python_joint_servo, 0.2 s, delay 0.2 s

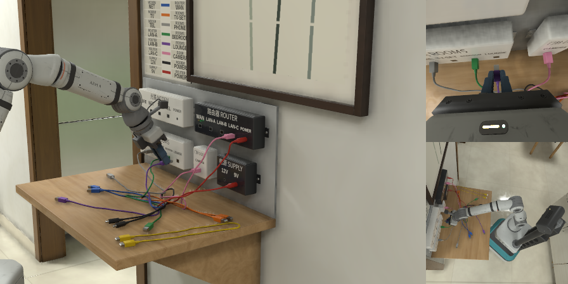R joints -49 22 93 -10 35 17, 502 479 85, 42 33 -85, 62 -78 0, 14. Torso joints 264. Base. Camera 754 -1305 564, -6 97 -23, 100 6 0
arm.servo_j([-0.859, 0.377, 1.616, -0.176, 0.604, 0.303])
arm.gripper.move(0.014)
torso.move(0.264)
base.move(0.000, 0.000, 0.000)

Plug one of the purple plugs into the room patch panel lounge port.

arm.servo_j([-0.857, 0.394, 1.590, -0.170, 0.626, 0.293])
arm.gripper.move(0.000)
